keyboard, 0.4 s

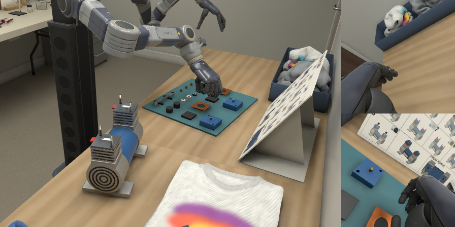R 164 562 1152, 0 100 0, 82 0 -57, 12, tips 17 28 107, 17 66 107, 6 44 74, -10 40 66, -22 39 60. L 218 451 1701, 0 100 0, -99 0 14, 96, tips 15 12 123, 21 -106 124, 4 -106 125, -13 -107 122, -28 -104 102. Base. Camera 1425, 2 49 87, 100 -5 0

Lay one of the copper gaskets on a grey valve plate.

R> f37 s1 e1
